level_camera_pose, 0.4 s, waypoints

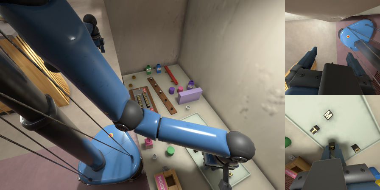R 237 591 126, 0 100 0, 99 0 -14, 17. L -324 486 829, 1 100 1, 1 1 -100, 94. Base. Camera 629, -4 75 66, 100 6 0
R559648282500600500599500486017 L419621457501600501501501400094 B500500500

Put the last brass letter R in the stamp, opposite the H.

R556638287500600500595500467000 L419622457
